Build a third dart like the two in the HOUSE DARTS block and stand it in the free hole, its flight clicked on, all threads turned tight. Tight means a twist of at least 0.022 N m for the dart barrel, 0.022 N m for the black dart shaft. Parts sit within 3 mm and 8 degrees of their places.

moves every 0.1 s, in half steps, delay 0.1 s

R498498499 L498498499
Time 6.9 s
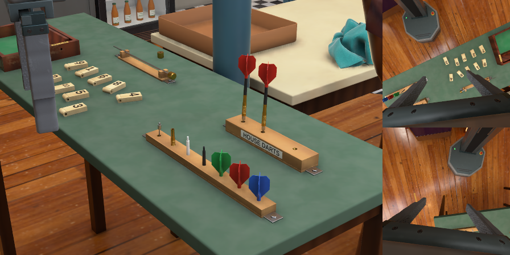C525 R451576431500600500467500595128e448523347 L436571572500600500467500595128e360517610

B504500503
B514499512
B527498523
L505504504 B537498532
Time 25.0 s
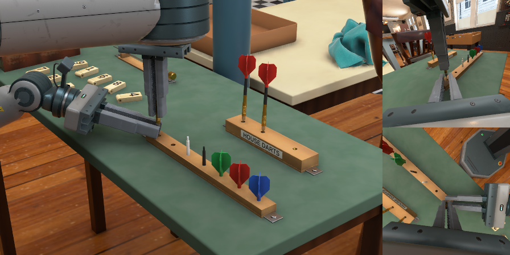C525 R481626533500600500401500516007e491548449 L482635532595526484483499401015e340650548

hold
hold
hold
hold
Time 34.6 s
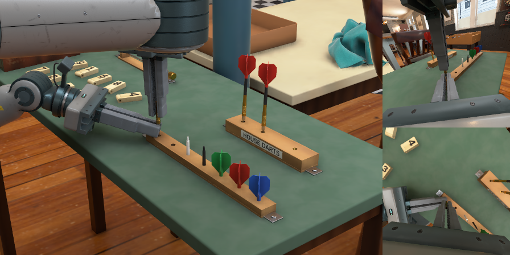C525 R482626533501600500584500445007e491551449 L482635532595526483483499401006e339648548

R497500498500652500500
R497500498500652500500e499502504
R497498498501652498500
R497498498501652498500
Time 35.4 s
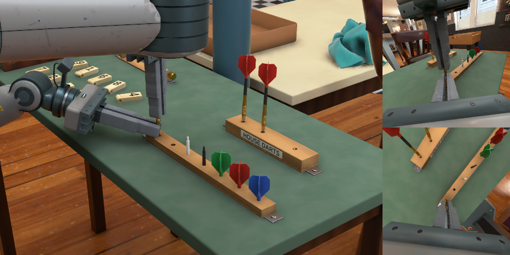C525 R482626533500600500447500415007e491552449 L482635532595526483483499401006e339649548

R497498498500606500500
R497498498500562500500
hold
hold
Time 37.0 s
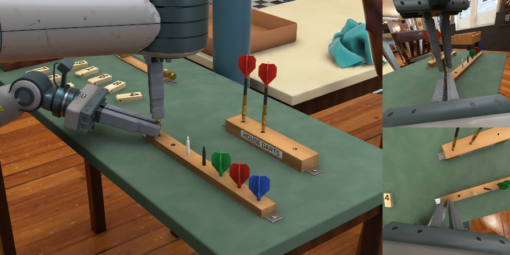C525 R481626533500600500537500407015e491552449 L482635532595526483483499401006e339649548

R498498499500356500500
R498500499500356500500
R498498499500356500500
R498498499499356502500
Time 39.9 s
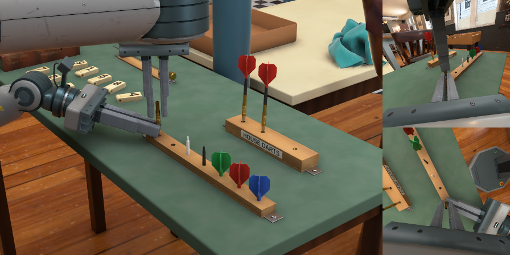C525 R481626533500600500400500499008e491548449 L482635532595526483483499401006e339649548

R498498499500602500500
R498498499500630500497
R498498499500644500500
R498498499501650498500
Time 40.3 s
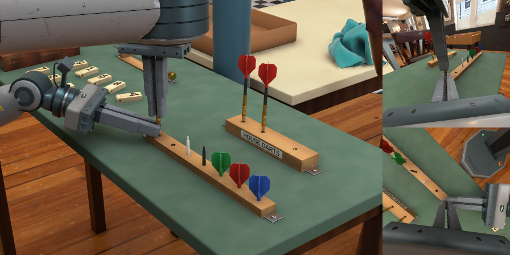C525 R481626533500600500409500541007e491548449 L482635532595526483483499401006e339649548

R498498499501652498500
R498498499501654498500
R498498499503654500500
R498500499502654501500
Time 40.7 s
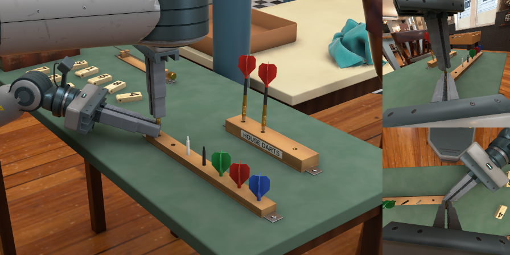C525 R481626533501600500468500595007e491549449 L482635532595526483483499401006e339649548

R498500499502652501500
R497500498500652500500e499504502
R497498498501652498500
R497498498501652498500
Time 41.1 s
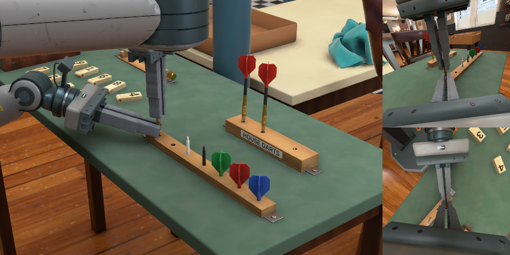C525 R482627533500600500557500582007e491550449 L482635532595526483483499401006e339649548

R497498498501652498500
R497498498502654501500
R498498499502654501500
R498498499502654501500e500504500
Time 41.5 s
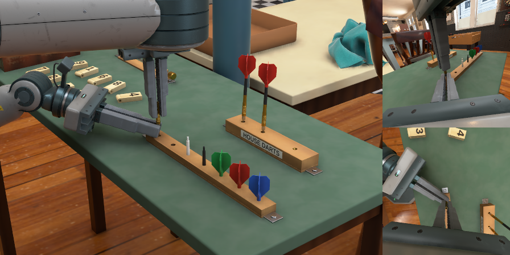C525 R481627533501600500599499514007e491551449 L482635532595526483483499401006e339648548

R498498499500652500500
R498498499501652498500
R497498498501652498500
R497498498501652498500
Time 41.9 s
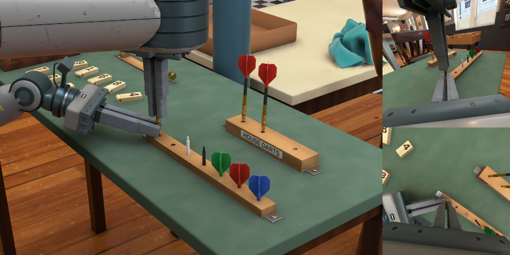C525 R482627533500600500584500445007e491551449 L482635532595526483483499401006e339649548

R497498498500654500500
R497500498500654500500
R497500498500654500500e498506506
R497500498500652500500
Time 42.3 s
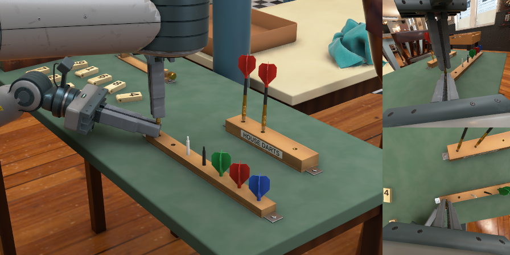C525 R482627533500600500506500400007e491552449 L482635532595526483483499401006e339649548

R498498499500652500500
R498498499500652500500
R497498500501646498500
R497498500501606498500
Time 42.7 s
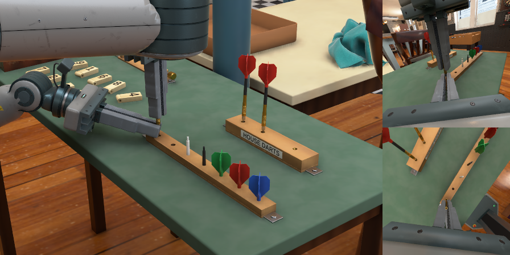C525 R482627533500600500439500421007e491553448 L482635532595526483483499401006e339648548

R497498500500562500500
hold
hold
hold
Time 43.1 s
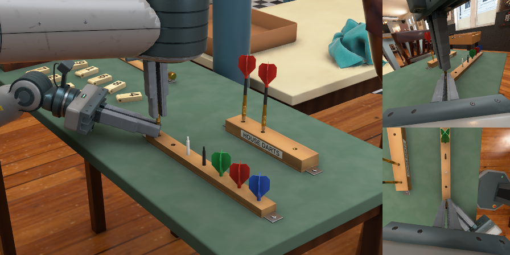C525 R482627533500600500410500457007e491554449 L482635532595526483483499401006e339648548

hold
R497498498500454500508
R497498498500408500500
R498498499500368500500
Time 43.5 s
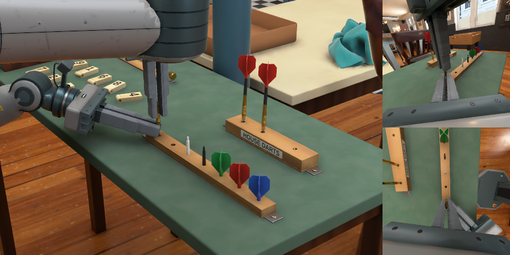C525 R481627533500600500411500454015e491553449 L482635532595526483483499401006e339648548

R498498499500354500500
R498498499500348500500
R498498499499346502500
R498498499499346502500
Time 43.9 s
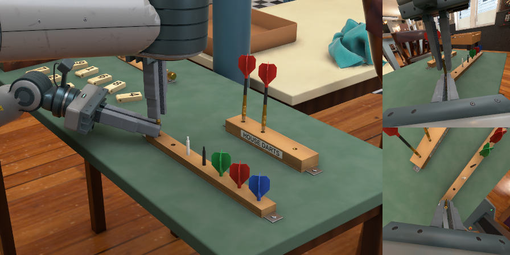C525 R481627533501600500475500403015e491552449 L482635532595526483483499401006e339648548

R500498500499346502500
R498498499500346500500
R498498499500346500500
R498498499500346500500
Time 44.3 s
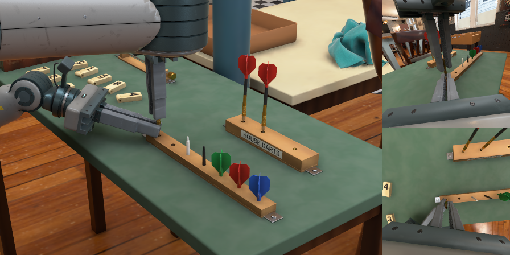C525 R481627533500600500546500411015e491552449 L482635532595526483483499401006e339648548

R498498499499346502500
R498498499499346502500
R498498499499346502500e499492504
R498498499499346502500
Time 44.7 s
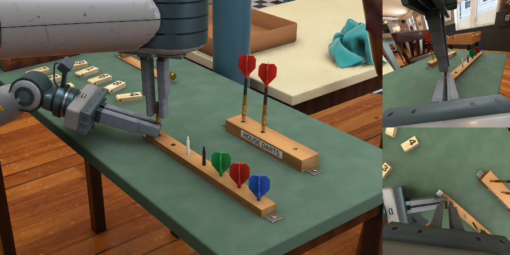C525 R481627533500600500597500474015e491551449 L482635532595526483483499401006e339648548

R498498499500346500500
R498498499500346500500
R498498499500346500500
R498498499499346502500
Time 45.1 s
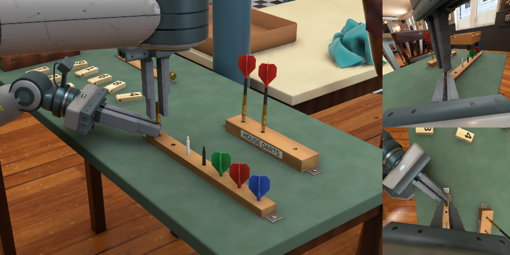C525 R481627533500600500584500554015e491550449 L482635532595526483483499401006e339648548

R498498499499346502500
R498498499499346502500
R498498499500346500500
R498498499500346500500
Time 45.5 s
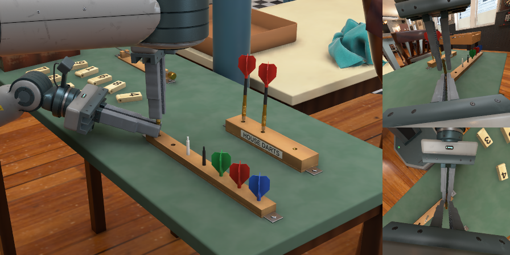C525 R481627533500600500506500600015e491549449 L482635532595526483483499401006e339648548

R498498499500354500500
R498498499500392500500
R498498499500436500500
hold
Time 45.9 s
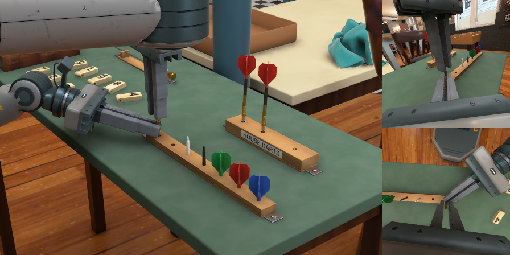C525 R481627533500600500439500579015e491549449 L482635532595526483483499401006e339648548

hold
hold
hold
R498498499498500499495
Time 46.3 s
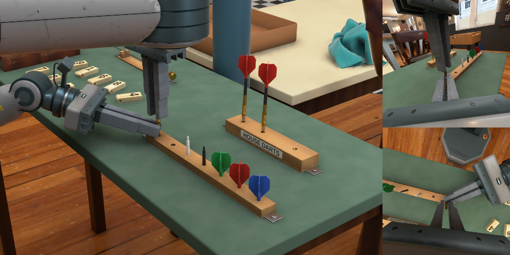C525 R481627533500600500433500574015e491549449 L482635532595526483483499401006e339648548

hold
R498498499500500500496
R498498499500500500497
hold
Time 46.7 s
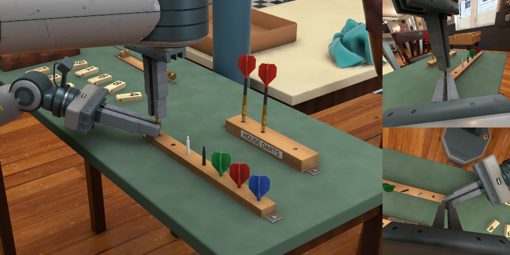C525 R481627533500600500433500574008e491549449 L482635532595526483483499401006e339648548

hold
R498498499500508500497
R498498499500544500500
R498498499500588500500
R498498499501622498500
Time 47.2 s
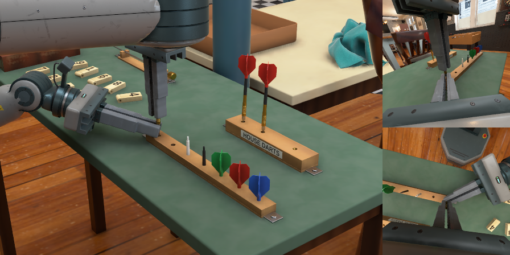C525 R481627533500600500442500581007e491549449 L482635532595526483483499401006e339648548

R498498499501638498500e500500500
R498498499501644498500
R498498499501646498500
R498498499500646500500
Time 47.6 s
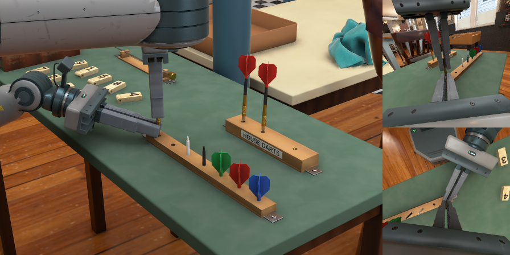C525 R481627533501600500511500599007e491549449 L482635532595526483483499401006e339649548

R498498499500646500500
R498498499503646500500
R497498498501646498500
R497498498501648498500
